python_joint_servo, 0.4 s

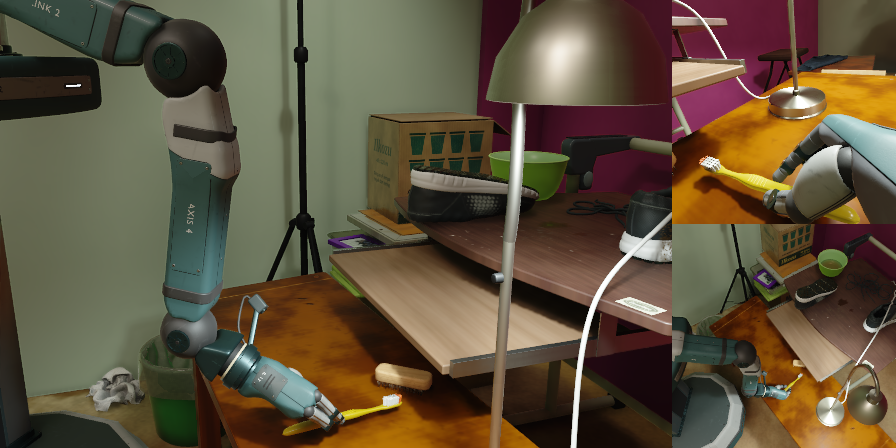R joints -9 103 86 -66 60, 544 110 431, 42 59 -69, 82 -58 0, 4, tips 14 32 124, 16 58 125, 6 44 66. Torso joints 549. Camera 799 -620 915, -31 92 -25, 95 32 0
arm.servo_j([-0.150, 1.797, 1.505, -1.145, 1.053])
arm.gripper.move(0.004)
arm.move_thumb(0.014, 0.032, 0.124)
arm.move_index(0.016, 0.058, 0.125)
arm.move_middle(0.006, 0.044, 0.066)
torso.move(0.549)

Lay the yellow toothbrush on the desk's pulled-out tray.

arm.servo_j([-0.122, 1.593, 1.859, -1.295, 1.052])
arm.gripper.move(0.000)
arm.move_thumb(0.017, 0.040, 0.122)
arm.move_index(0.017, 0.050, 0.122)
arm.move_middle(0.006, 0.045, 0.064)
